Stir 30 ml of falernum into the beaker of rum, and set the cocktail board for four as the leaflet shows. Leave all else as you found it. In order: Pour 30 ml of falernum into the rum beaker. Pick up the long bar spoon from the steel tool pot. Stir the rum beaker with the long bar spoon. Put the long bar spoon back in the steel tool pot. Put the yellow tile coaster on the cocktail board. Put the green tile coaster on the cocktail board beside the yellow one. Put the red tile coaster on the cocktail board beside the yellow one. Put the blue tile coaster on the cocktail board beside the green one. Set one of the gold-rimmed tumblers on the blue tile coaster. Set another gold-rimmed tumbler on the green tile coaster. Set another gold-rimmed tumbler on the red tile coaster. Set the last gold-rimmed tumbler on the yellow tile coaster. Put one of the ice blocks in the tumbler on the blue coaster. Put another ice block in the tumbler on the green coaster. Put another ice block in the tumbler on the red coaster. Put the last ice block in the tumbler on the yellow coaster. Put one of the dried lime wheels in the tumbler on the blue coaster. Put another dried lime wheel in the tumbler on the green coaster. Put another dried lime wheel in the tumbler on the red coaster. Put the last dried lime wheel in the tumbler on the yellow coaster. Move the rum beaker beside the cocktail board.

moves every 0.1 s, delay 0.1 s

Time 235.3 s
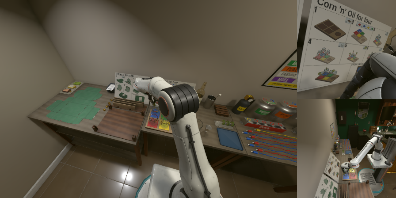C544 R512665412500600500585500552000t521556676i523577678m509564590r486560579l469559573e524556305

hold
hold
R499501499501503496500
R497502499502506492500
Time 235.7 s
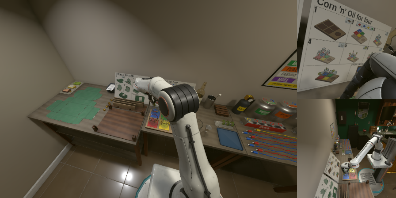C544 R512665412500600500585500552000t521556676i523577678m509564590r486560579l469559573e524556305

R497504500501504494500
R499505500500501497500
R501505499500501499500
R500505498
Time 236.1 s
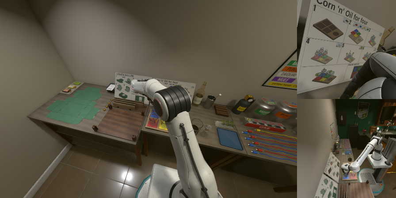C544 R511667412508600501588492547000t521556676i523577678m509564590r486560579l469559573e520560308

R500504499
R501505499500500499500
R501505499
R500505498
